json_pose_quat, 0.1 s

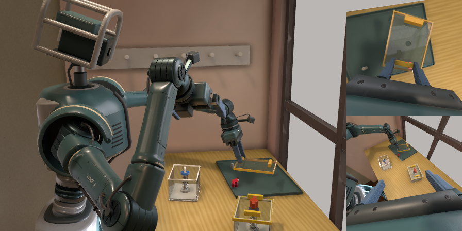R 356 -194 428, 38 70 -61, 91 -40 11, 110. L 565 328 110, 32 -12 -94, -36 -93 0, 47. Base. Camera 270 -1183 684, 2 97 -25, 100 -3 -2
{"right": {"position": [0.356, -0.194, 0.428], "rotation": [0.199, -0.737, -0.512, -0.394], "gripper": 0.110}, "left": {"position": [0.565, 0.328, 0.110], "rotation": [0.030, 0.969, -0.179, 0.170], "gripper": 0.047}, "base": [0.000, 0.000, 0.000]}

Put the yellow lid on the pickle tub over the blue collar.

{"left": {"position": [0.543, 0.326, 0.124], "rotation": [0.045, 0.949, -0.262, 0.167], "gripper": 0.041}}
